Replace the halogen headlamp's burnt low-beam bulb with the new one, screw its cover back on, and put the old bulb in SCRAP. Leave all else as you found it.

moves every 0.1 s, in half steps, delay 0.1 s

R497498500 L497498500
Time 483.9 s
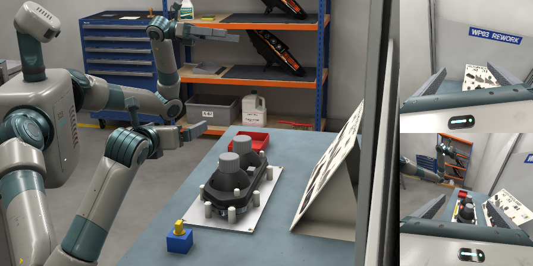C521 R481615565534518592594489467128e414672479 L523587698593507463467469411128e459661754

L498502496507500500500
L499510492522500501492
L501522481548504502500
L502536470575506501493
L504550456601514503500
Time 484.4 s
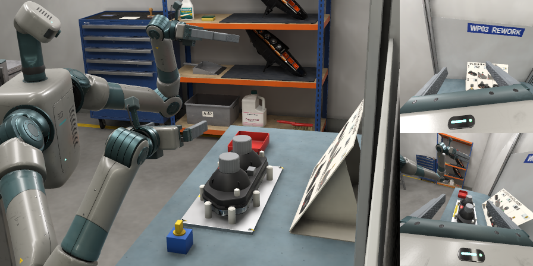C521 R481615565534518592594489467128e414671479 L523590695592515464466488407113e459655758

L504560449617520504493e520398517
L504566446627530507500e532394500
L502568445632538510493e544398482
L502568445630546513500
L500566444628554517493
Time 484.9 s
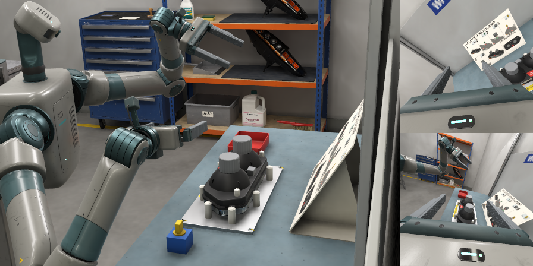C521 R481615565534518592594489467128e414672479 L525603684584547474448557436099e465635758

L500564444624562519500e544396458
L496562446619568522500e541400453
L496562446610576524496e530396457
L495562445603582528500e517382465
L496564443596590531500e502364472
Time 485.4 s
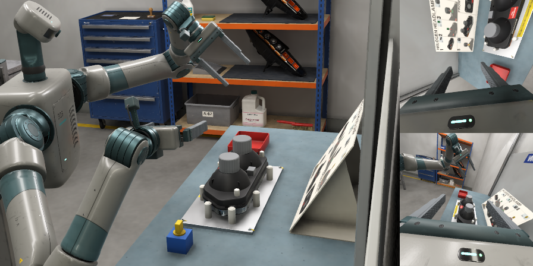C521 R481615565534518592594489467128e414671479 L525615674568572487429569512088e472619751

L499562443586598534500e500370468
L499562443575604536500e511404454
L497560442565610536500e527448438
L497562439557614537503e531464431
L496560436548618539500e538480422
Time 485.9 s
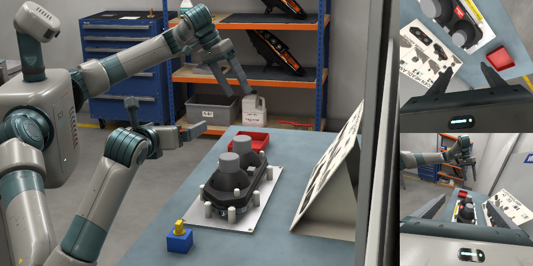C521 R481615565534518592594489467128e414671479 L525629661539592496459521589091e476596740

L496560436541620539496
L496558436534624539500e540496416
L494558439527622538500e538502414
L496556443518614537500e536512418
L495556455513594531500
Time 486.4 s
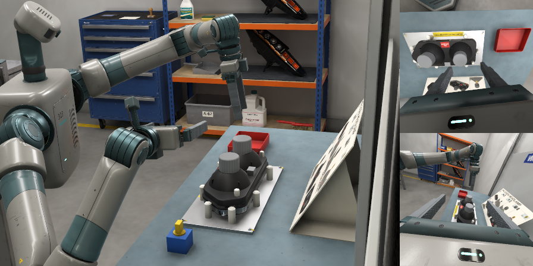C521 R481615565534518592594489467128e414671479 L525641649510600499536498593087e483595724

L497560469505564521500
L497554483502536511500
L496536495
hold
hold
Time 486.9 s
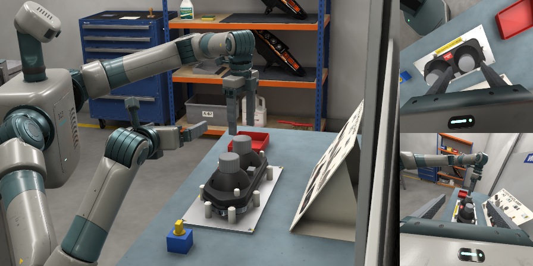C521 R481615565534518592594489467128e414671479 L525650644500600500561500579087e486600718

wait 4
L498498503
L497496505
hold
hold
hold
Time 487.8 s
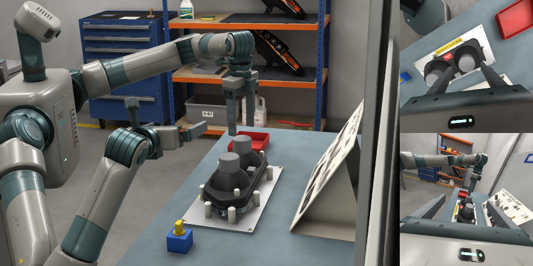C521 R481615565534518592594489467128e414671479 L525650645500600500561500579087e486600719

hold
L498512503500506500503
L498528503500512500493
L498550503500518500500
L499564504500522500497
L499564504500522500500
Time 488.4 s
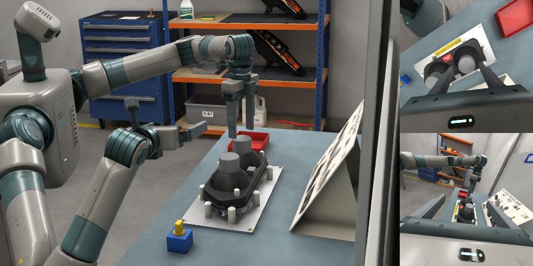C521 R481615565534518592594489467128e414671479 L525655645500600500566500575077e487604719

L498556503500520500500
L498534503
L496518502
hold
hold
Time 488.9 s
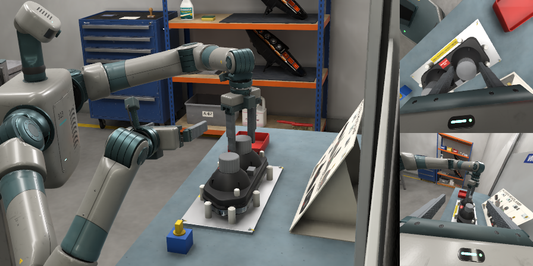C521 R481615565534518592594489467128e414671479 L525664645500600500574500568077e487609720

hold
L499498502500500500460
L499498502500500500460
L499498502500500500460
L499498502500500497490
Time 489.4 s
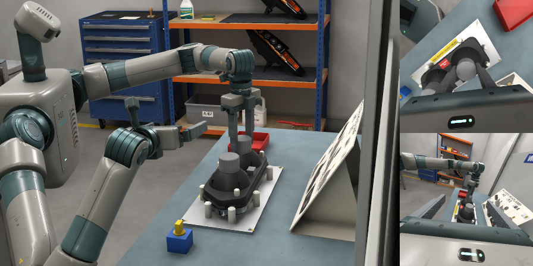C521 R481615565534518592594489467128e414671479 L525664645499600500574500568058e487609720

L499498502498500499490
L499498502500500500490
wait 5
L499496502500454500500
L499496502500408500500
L499496502500368500500e498486499
L499496502501352498500
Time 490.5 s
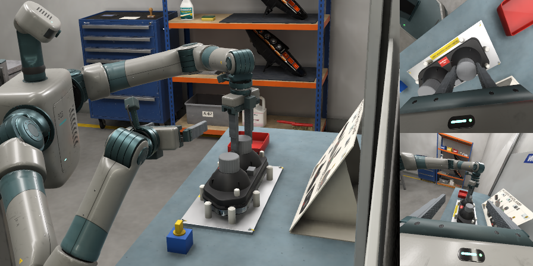C521 R481615565534518592594489467128e414671479 L525664645500600500554500584057e487608720

L499496502501346498500
L498496503500344500500
L498496503500346500500
L498496503500346500500
L498496503500346500500e498480496
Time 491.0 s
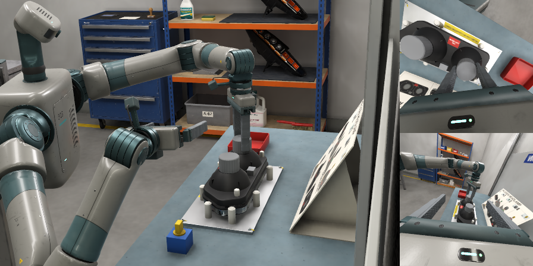C521 R481615565534518592594490467128e414671479 L525664645500600500455500589057e487606721

L498496503500346500500
L498496503500346500500
L498496503500346500500
L497496505500346500500
L497496505500346500500
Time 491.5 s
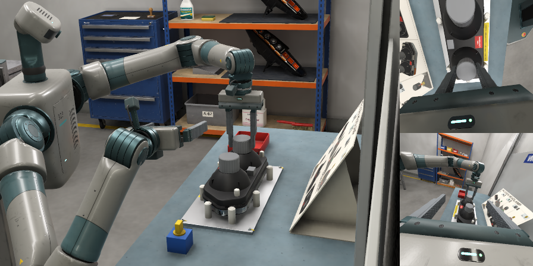C521 R481615565534518592594489467128e414671479 L525663645500600500400500506057e486602721

L497496505500346500500
L497496505500346500500e498480496
L497496505500346500500
L495496504500346500500
L495496504500346500500
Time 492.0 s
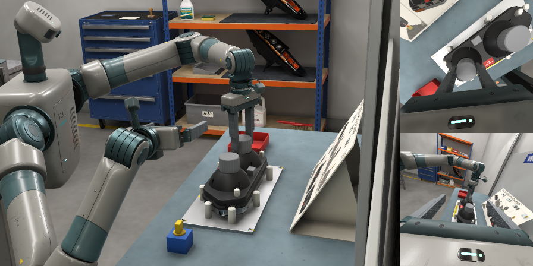C521 R481615565534518592594490467128e414671479 L525663645500600500436500423057e485599721

L495496504500348500500
L495496504500348500500e495474494
L495496504500346500500
L495496504500346500500
L495496504500346500500
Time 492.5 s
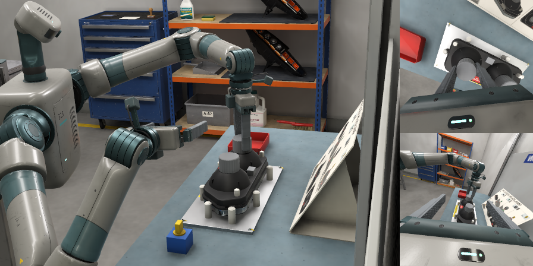C521 R481616565534518592594489467128e414671479 L525663645500600500535500406057e484595720

L496496502500346500500
L496496502500352500500
L496496502498382499500
L496496502498418499515
L496496502500454500513
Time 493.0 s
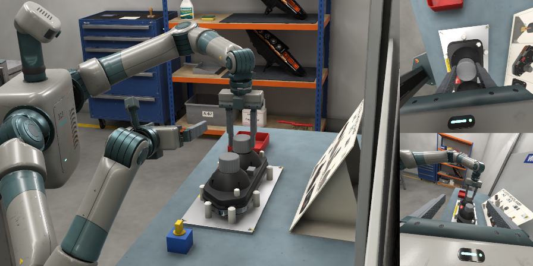C521 R481615565534518592594489467128e414671479 L525663645500600500599500485057e483590719

hold
hold
L499500502500506500500
L499500502500546500500
L497498500498592499500
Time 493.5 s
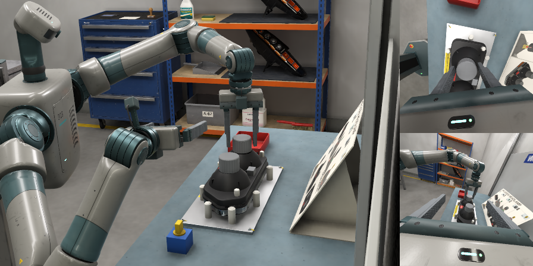C521 R481615565534518592594489467128e414671479 L525663645500600500600500497070e483590719

L499498502498628499500e506520502
L498498503500646500500
L498500503500652500500
L498500503500652500500
L499498502500652500500
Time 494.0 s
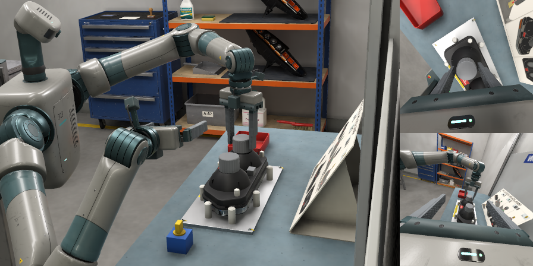C521 R481615565534518592594489467128e414671479 L525663645500600500562500422070e484594720

L499498502500652500500
L499498502500654500500
L498498503500654500500e506520499
L496498502500654500500
L496498502500654500500
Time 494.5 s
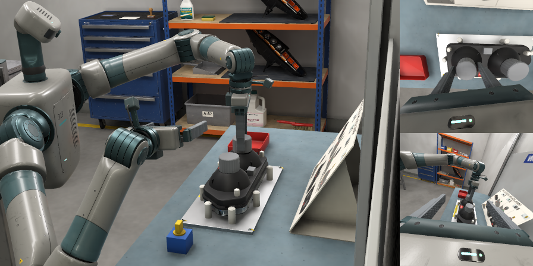C521 R481615565534518592594490467128e414671479 L525663645500600500464500407070e485598720

L499498502498654499500
L499500502500652500500
L499500502500652500500
L498498503500652500500e503514500
L498498503500654500500
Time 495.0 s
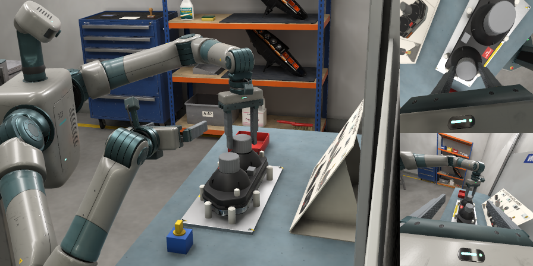C521 R481615565534518592594489467128e413671479 L525663645500600500401500484070e486602721

L498498503500654500500
L497498500500654500500
L497498500500654500500
L499498502500654500500
L498500503500654500500
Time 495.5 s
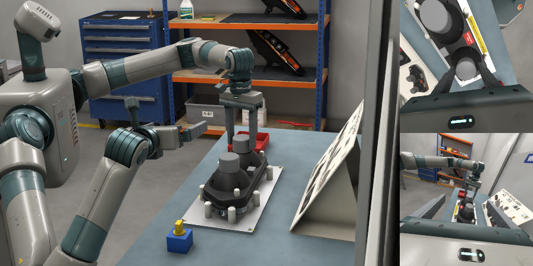C521 R481615565534518592594489467128e413671479 L525663645500600500437500578070e487605721

L499498502500652500500e502512497
L498498503500646500500
L498498503501618498500
L497498500501582498500
L497498500500546500500
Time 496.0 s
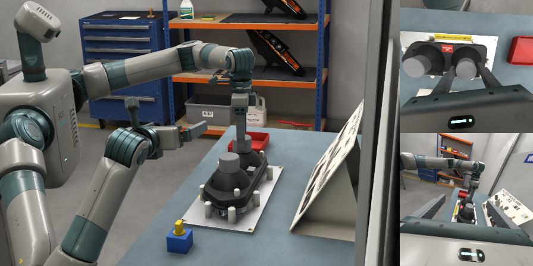C521 R481615565534518592594489467128e414671479 L525663645500600500527500596070e487607721

hold
hold
L498500503500502500460
L498500503500500500460
L498500503500500500460
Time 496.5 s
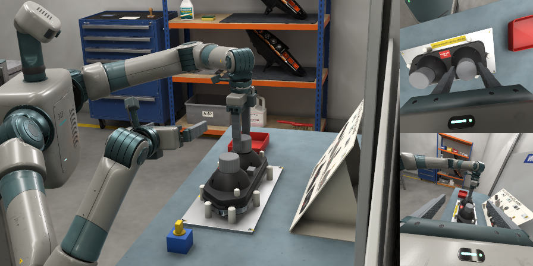C521 R481615565534518592594489467128e414671479 L525663645500600500540500592058e487608720

L498500503500500500490
L498500503500500500490
L498500503500500500490
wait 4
L498498503500454500500
L498498503500406500500
L498498503500368500500
L498498503500354500500e498486499
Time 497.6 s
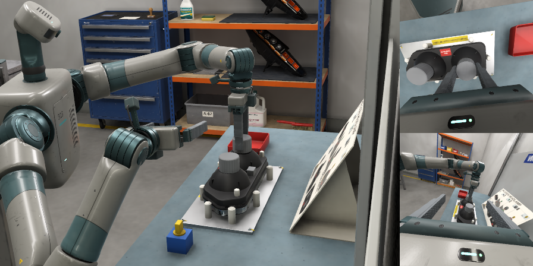C521 R481615565534518592594489467128e414671479 L525663645500600500514500599058e487607721

L498498503500348500500
L498498503500346500500
L498498503500346500500
L498498503500346500500
R498498503 L498498503500346500500e498482496
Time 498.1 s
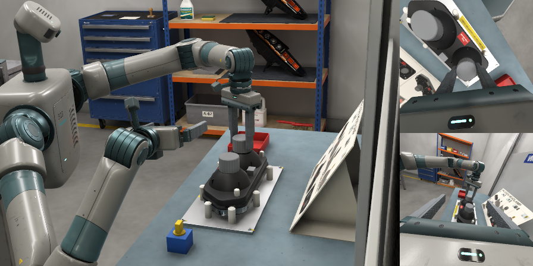C521 R481616565534518592594489467128e414671479 L525663645500600500423500564058e486604721

L497498505500346500500
L497498505500346500500
L497498505500346500500
L497498505500346500500
L497498505500346500500e498482496
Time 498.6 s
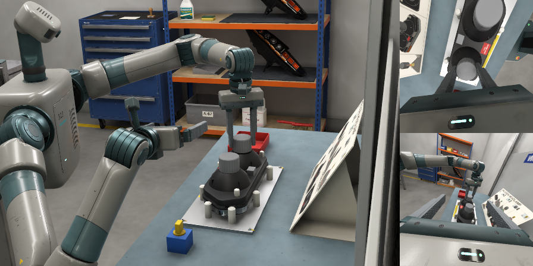C521 R481616565534518592594490467128e414671479 L525662645500600500406500465058e486601721

L497498505500344500500
L495498504500344500500
L495498504500346500500
L495498504500346500500
L495498504500346500500e495478497
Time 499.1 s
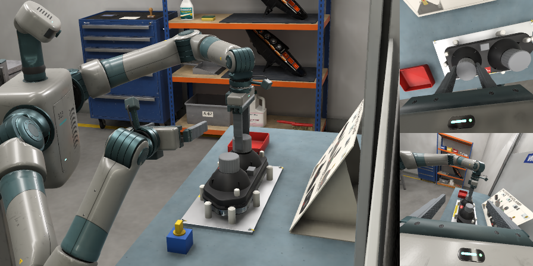C521 R481616565534518592594490467128e414671479 L525662645500600500483500401058e485597720

L495498504500346500500
L495498504500346500500
L496498502500346500500
L496498502500346500500
L496498502500352500500e493472493
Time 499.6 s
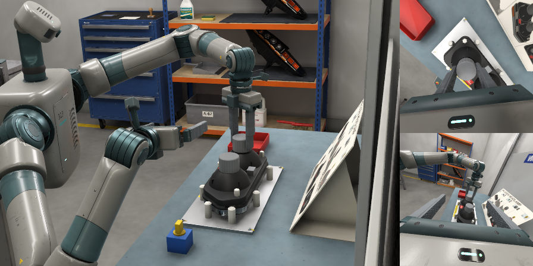C521 R481616565534518592594489467128e414671479 L525662645500600500570500428058e484593720

L496498502500382500500
L496498502500418500514
L496500502500454500513
hold
hold
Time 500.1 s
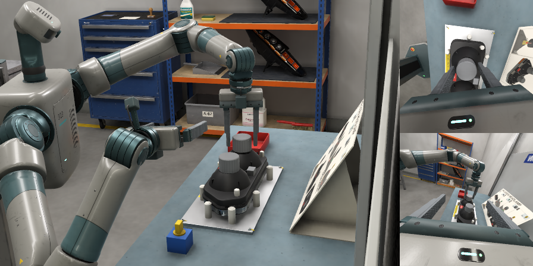C521 R481616565534518592594489467128e414671479 L525662645500600500600500495071e483589719

L499498502500506500500
L499498502500544500500
L499498502500586500500
L498498503498620499500
L499498502498638499500
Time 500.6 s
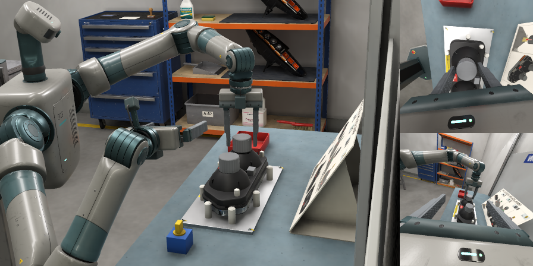C521 R481615565534518592594489467128e414671479 L525662645499600500598501481071e483590719

L498498503498644499500
L496498502500646500500
L499498502501644498500
L499498502501644498500e506520499
L499498502500644500500
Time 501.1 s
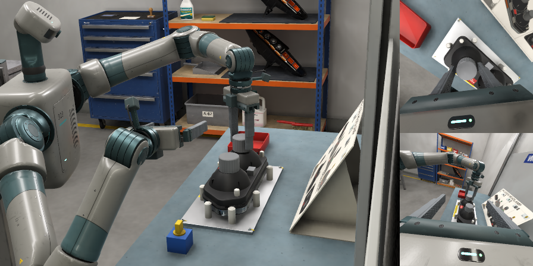C521 R481616565534518592594489467128e414671479 L525662645500600500532500405071e485596720

L498498503500646500500
L498498503500646500500
L498500503500640500500
L499498502500612500500
L499498502500578500500
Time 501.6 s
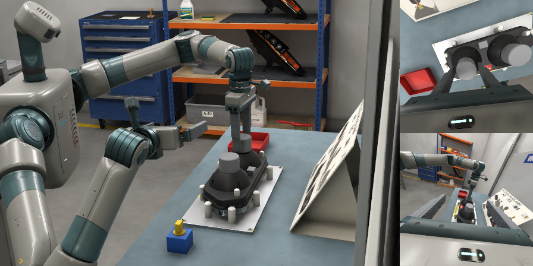C521 R481616565534518592594489467128e414671479 L525662645500600500439500421071e485600721

L497498500500544500500
hold
hold
L498500503500502500460
L498500503500500500460
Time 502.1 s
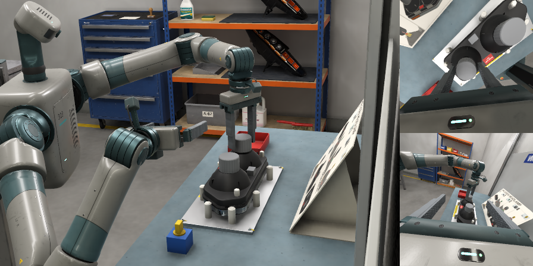C521 R481616565534518592594489467128e414671479 L525662645500600500420500439071e486600720

L498498503500500500460
L499498502500500500490
L499498502500492500490
L499498502498456499490e500492497
L499498502498414499500
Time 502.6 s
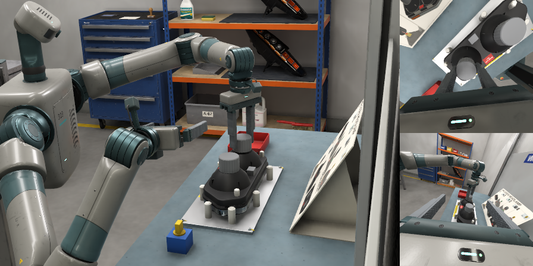C521 R481615565534518592594489467128e414671479 L525662645500600500424500435058e486600720

L499498502498380499500
L499498502498362499500
L498498503498356499500e497482498
L498498503498354499500
L498498503498354499500
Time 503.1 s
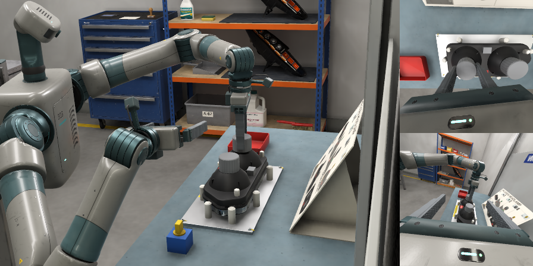C521 R481616565534518592594489467128e414671479 L525662645500600500492500400058e485597720

L498498503498354499500
L498498503498354499500e496474492
L498498503500354500500
L498496503500356500500
L498496503501360498500
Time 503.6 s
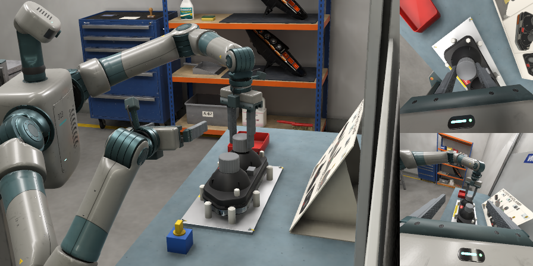C521 R481616565534518592594489467128e414671479 L525662645500600500585500447058e484591720

L498494503501388498500
L497492505501420498500
L498494503500456500500
hold
hold
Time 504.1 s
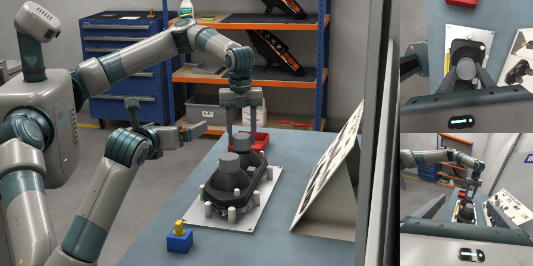C521 R481615565534518592594489467128e414671479 L525661645500600500600500498058e483589719

L498498503
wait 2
L498476503
L497452505
L498418510501500496500
R498498506498500499492 L498396523499500487500
